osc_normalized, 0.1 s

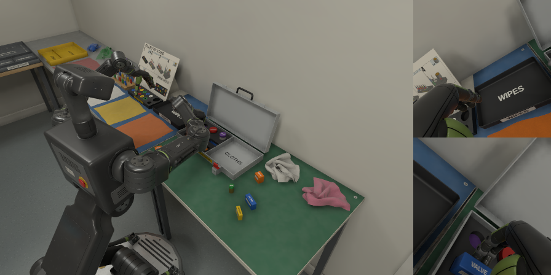R 622 44 54, 0 -1 -100, 98 -19 0, 17, tips 16 29 125, 24 61 126, 6 62 125, -10 43 56, -22 41 51. L 514 301 246, 0 0 -100, -100 0 0, 96, tips 15 12 123, 21 -106 124, 4 -106 125, -13 -107 122, -28 -104 102. Base. Camera -298 -767 937, 61 49 -62, 61 -79 -2

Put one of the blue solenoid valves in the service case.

[0.004, -0.001, -0.014, 0.000, 0.000, 0.000, 0.94, 0.000, 0.000, 0.000, 0.000, 0.000, 0.000, 0.000, 0.000, 0.000, 0.000, 0.000, 0.000, 0.000, 0.000, 0.000, 0.000, 0.000, 0.000, 0.000, 0.000, 0.000, -1.00, 0.000, 0.000, 0.000, 0.000, 0.000, 0.000, 0.000, 0.000, 0.000, 0.000, 0.000, 0.000, 0.000, 0.000, 0.000, 0.000, 0.000, 0.000]
